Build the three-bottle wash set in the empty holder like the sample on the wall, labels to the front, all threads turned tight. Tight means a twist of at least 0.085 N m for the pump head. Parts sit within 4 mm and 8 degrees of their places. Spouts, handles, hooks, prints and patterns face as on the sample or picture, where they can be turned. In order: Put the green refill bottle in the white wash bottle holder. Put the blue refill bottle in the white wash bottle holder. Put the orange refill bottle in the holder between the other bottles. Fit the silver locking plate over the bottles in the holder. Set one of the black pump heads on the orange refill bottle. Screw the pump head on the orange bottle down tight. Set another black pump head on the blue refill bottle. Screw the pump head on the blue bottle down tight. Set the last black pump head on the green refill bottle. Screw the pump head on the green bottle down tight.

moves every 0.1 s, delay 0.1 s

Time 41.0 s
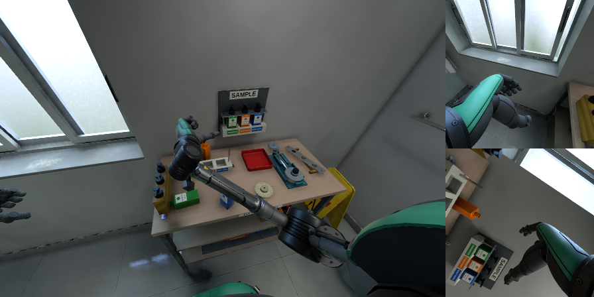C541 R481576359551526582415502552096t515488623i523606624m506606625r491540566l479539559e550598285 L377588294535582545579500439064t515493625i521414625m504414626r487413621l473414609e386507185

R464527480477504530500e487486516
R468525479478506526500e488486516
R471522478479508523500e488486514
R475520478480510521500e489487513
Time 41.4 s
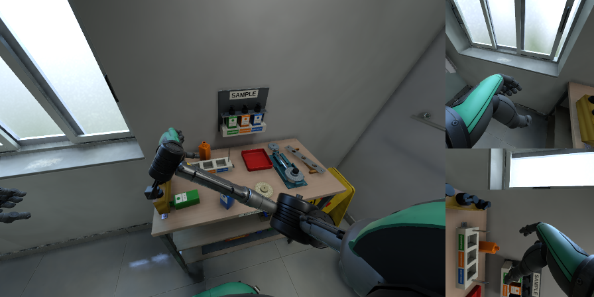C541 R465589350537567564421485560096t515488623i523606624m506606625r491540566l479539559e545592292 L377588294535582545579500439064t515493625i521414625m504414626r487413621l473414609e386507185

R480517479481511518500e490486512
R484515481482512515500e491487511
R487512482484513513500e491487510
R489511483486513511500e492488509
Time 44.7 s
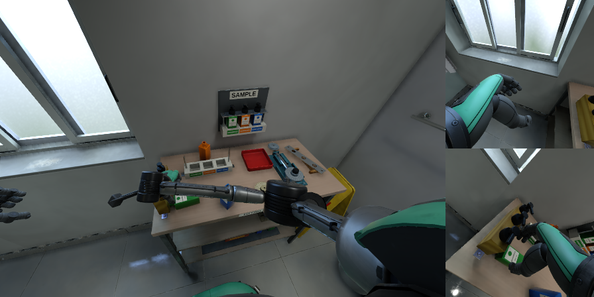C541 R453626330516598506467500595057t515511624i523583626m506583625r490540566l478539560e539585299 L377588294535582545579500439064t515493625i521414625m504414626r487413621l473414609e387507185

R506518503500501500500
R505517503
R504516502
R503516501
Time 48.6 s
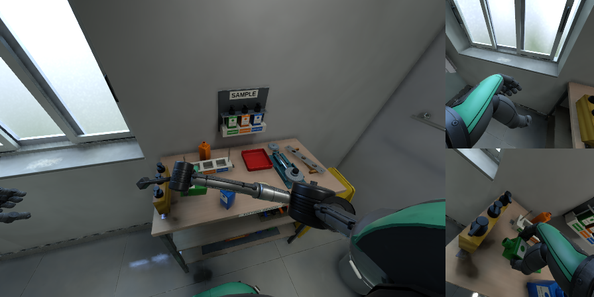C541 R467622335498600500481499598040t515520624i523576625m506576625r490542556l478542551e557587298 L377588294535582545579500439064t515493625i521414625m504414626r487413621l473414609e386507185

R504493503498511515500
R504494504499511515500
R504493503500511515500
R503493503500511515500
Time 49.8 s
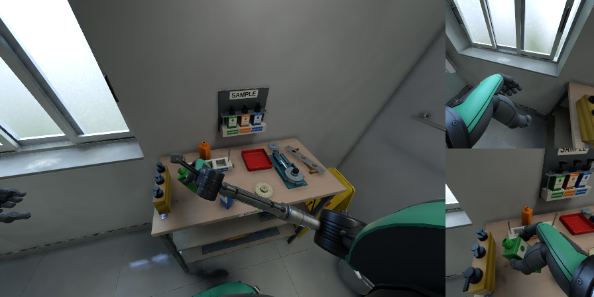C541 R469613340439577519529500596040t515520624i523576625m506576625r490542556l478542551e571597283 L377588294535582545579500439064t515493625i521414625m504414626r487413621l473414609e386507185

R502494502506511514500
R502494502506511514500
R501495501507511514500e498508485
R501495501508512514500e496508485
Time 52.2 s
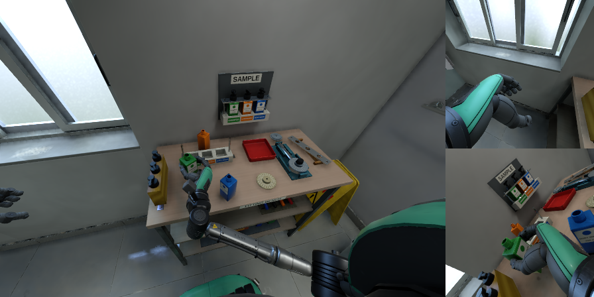C543 R472605340433518572573500568040t515520624i523576625m506576625r490542556l478542551e564607260 L379590290535582545579500438064t515493625i521414625m504414626r487413621l473414609e387510179

R500517500e500523502 L500518500e503520500
R500512500e500523503 L500513500e506514499
R500504500501500501500 L500504499e505507498
R501499500
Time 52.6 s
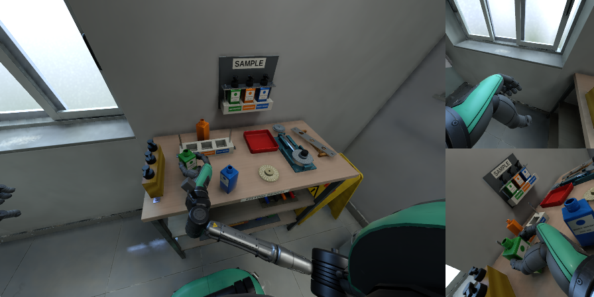C545 R473602336433518572573500568040t515520624i523576625m506576625r490542556l478542551e565606258 L380587287535582545579500439064t515493625i521414625m504414626r487413621l473414609e389508175

hold
hold
L500501500
hold
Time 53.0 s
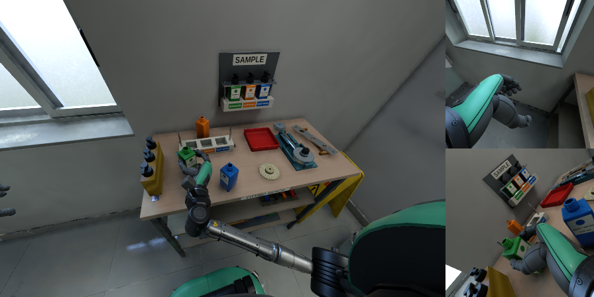C545 R474601336433517572573500568040t515520624i523576625m506576625r490542556l478542551e566606258 L380586286535582545579500438064t515493625i521414625m504414626r487413621l473414609e390507175

R500504500
R500508500
R500510500
R501509500
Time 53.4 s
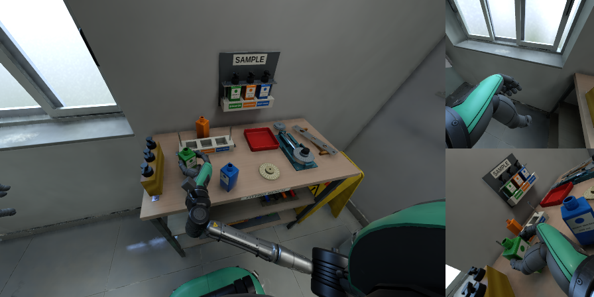C545 R474602336433517572573500568040t515520624i523576625m506576625r490542556l478542551e566606257 L380586286535582545579500438064t515493625i521414625m504414626r487413621l473414609e390507175

R501507500
R500506500
R500505500t503522495r500501500
R500504499
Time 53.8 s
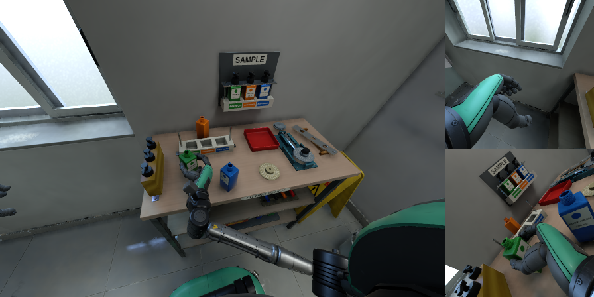C545 R474606336433517572573500568040t515520624i523576625m506576625r490542556l478542551e566606257 L380586286535582545579500438064t515493625i521414625m504414626r487413621l473414609e390507175

hold
R500501500
hold
hold
Rt501517496i500491498m499492498
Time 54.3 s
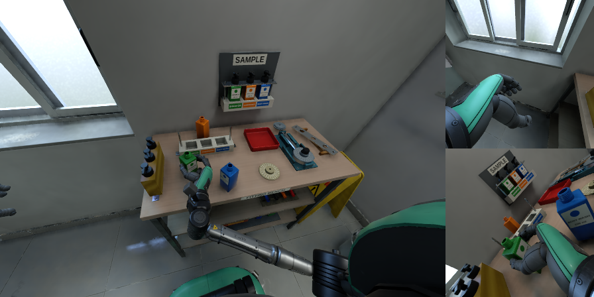C545 R474607336433517572573500568040t516520624i523576625m506576625r490543556l478542551e566606257 L380586286535582545579500438064t515493625i521414625m504414626r487413621l473414609e390507175

Rt500506499i500497499m500497499
Rt500499500i500501500m500501500
Rt500499500i500501500m500501500
Rt500499500i500502500m500502500
Rt500498500i500503500m500503500
Rt500493500i500505500m500506500r500499501l500499501
Rt500491500i500507500m500507500r500500503
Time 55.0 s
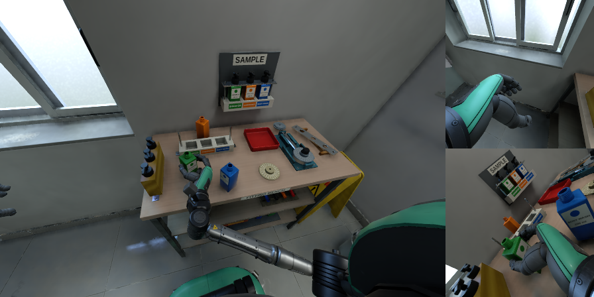C545 R474607336433517572573500568046t516517624i524578625m506578625r490543556l478542551e566606257 L380586286535582545579500438064t515493625i521414625m504414626r487413621l473414609e390507175

Rt499493500i500505500m500504500r500499504l501498505
Rm500502500r500498507l501499503
Rl501499506
Rr500499504
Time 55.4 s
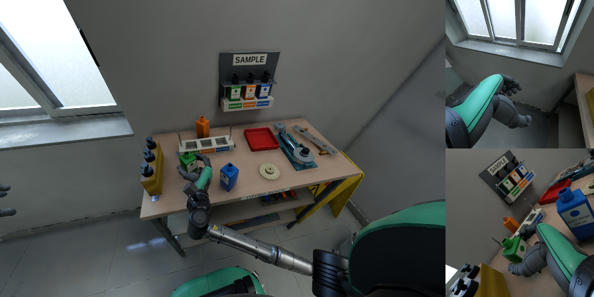C545 R474607336433517572573500568060t515509625i524585625m506584625r490542561l478540555e566606257 L380586286535582545579500438064t515493625i521414625m504414626r487413621l473414609e390507175

Rl500499504
Rr500500502l500500502
hold
hold
R500497500e498500494 L500497500
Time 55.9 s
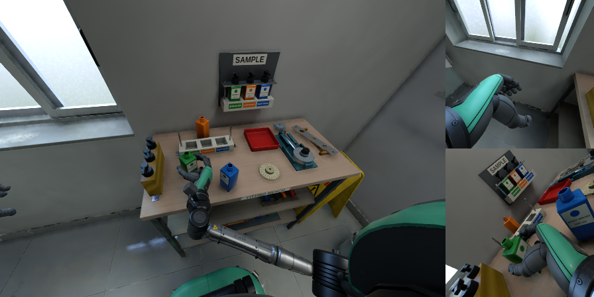C545 R474607336433517572573500568061t515508624i524585625m506585625r490540566l478539559e566606257 L380586286535582545579500438064t515493625i521414625m504414626r487413621l473414609e390507175

R500490500501500500500e492496480 L500490500e500495497
R500481500e487489470 L500482499501500500500e498490495
R500474499e485482468 L500475499e498484495
R501471499e485479471 L500472499e499479496
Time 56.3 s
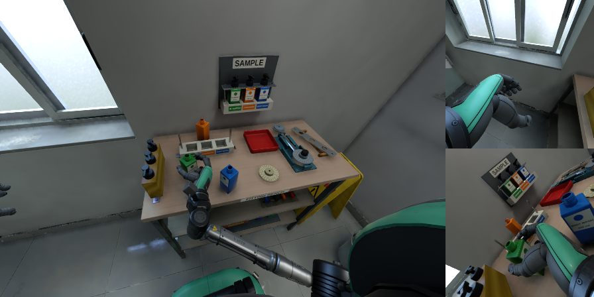C545 R473606337432517572573500568061t515508624i524585625m506585625r490541566l478539560e563608251 L380585287535582545579500438064t515493625i521414625m504414626r487413621l473414609e390508175

R501475500e487479476 L500474500e498480497
R500478501e488479481 L500478501e498483497
R500482501e490479485 L500481501e497486498
R500482500e490478485 L500481500e497485498
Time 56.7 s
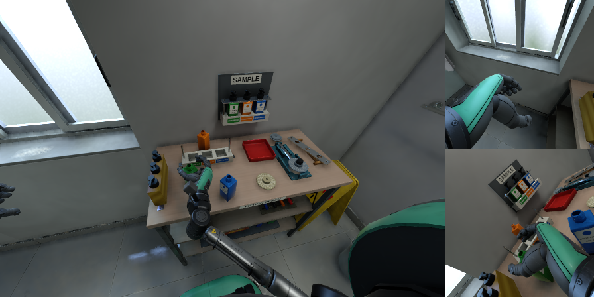C543 R472606341432517572573500569061t515508624i524585625m506585625r490541566l478539560e556610245 L378585291535582546579500438064t515493625i521414625m504414626r487413621l473414609e388511177

R500482500e489477483 L500482500e497484499
R500486499e489477483 L500486500e495486500
Re490485486 L500494500499500500500e496493501
hold
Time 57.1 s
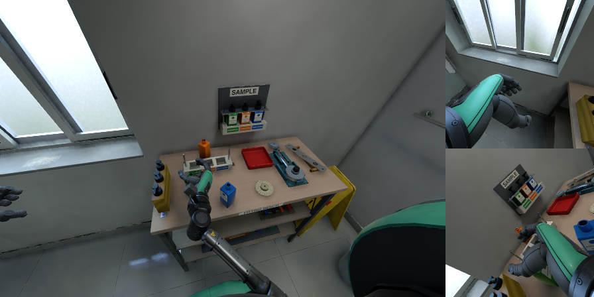C541 R471608344432517572573500569061t515508624i524585625m506585625r490541566l478539560e551610241 L377587294535582546579500438064t515493625i521414625m504414626r487413621l473414609e386514180

hold
hold
R501498501
L501499500
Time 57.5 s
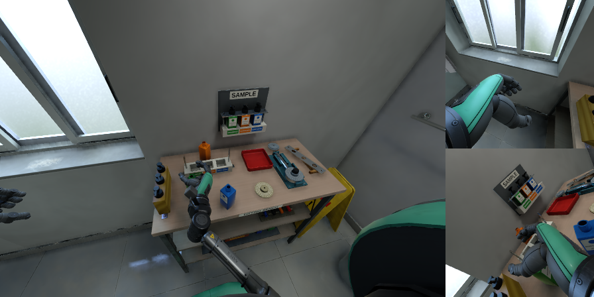C541 R471610344432517572573500569061t515508624i524585625m506585625r490541566l478539560e550610239 L377589294535582545579500438064t515493625i521414625m504414626r487413621l473414609e385515180

R506497501498499499500e508500503 L508501503
R512494502496496497500e520501510 L516503508500501500500
R520491505495493494500e536500519 L527504513
R527489506493492492500e542497521 L535505517500502500500
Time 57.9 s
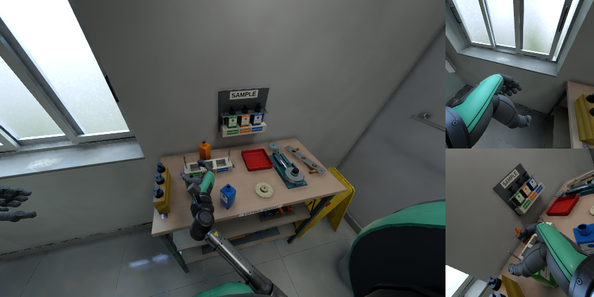C541 R474609345431520570571501570061t515508624i524585625m506585625r490541566l478539560e554610241 L381589296536582545578500438064t515493625i521414625m504414626r487413621l473414609e384517181

R533486507492490490500e542494517 L543506521499502501500
R535485508491488489500 L548508523499502501500
R536485508491487488500 L550509524500503500500
R536483508492487488500 L550509525500503500500
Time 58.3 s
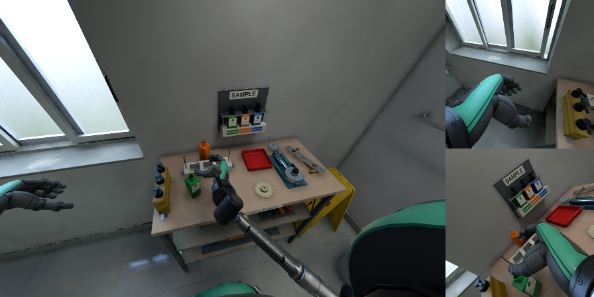C541 R486604347426537556561500580061t515508624i524585625m506585625r490541566l478539560e571608249 L397592304536583543577500436064t515493625i521414625m504414626r487413621l473414609e379528188

R536484508492487487500e552470531 L551509525499502501500
R536484508493488487500e551464531 L551508524499502501500
R536485508493488487500 L550508524500503500500
R535486507493487486500 L550509524500503500500
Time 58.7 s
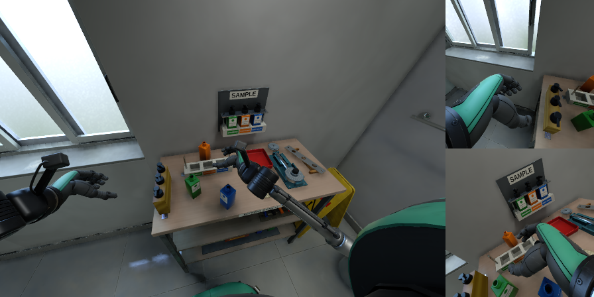C541 R502598350426555538545499589061t515508624i524585625m506585625r490541566l478539560e593596262 L418596314537583541574500433064t515493625i521414625m504414626r487413621l473414609e375545205

R535484507494487486500 L550509524500502501500
R535485507495488486500 L550509524500502501500e518536551
R533486507496489487500 L550510524499502500500
R528487506497490489500 L549512524499502500500
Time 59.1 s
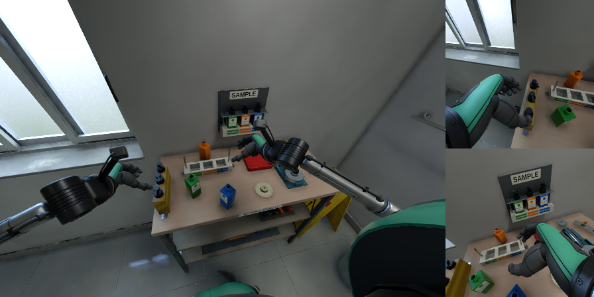C541 R517592353434572520528499596061t515508624i524585625m506585625r490541566l478539560e610576270 L439599324537584540572501431064t515493625i521414625m504414626r487413621l473414609e380562226

R522490505497492491500 L544515522500502501500
R516493503498494493500 L537517519500502501500
R509495502 L526517515e519512520
R503498500500499499500 L515516510e512507512
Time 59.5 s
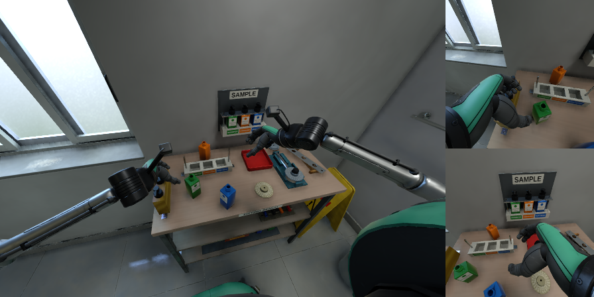C541 R527587354442581510516500599061t515508624i524585625m506585625r490541566l478539560e616561272 L457605334538585538570501428064t515493625i521414625m504414626r487413621l473414609e391573243

L507510505
hold
hold
hold
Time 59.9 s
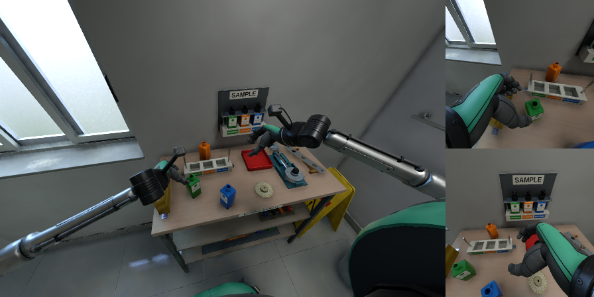C541 R528587354443582509515500599061t515508624i524585625m506585625r490541566l478539560e617560271 L462610337538584538570501428064t515493625i521414625m504414626r487413621l473414609e395576247

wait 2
L503507503
L506514507500501499500
L510520510
L511523511
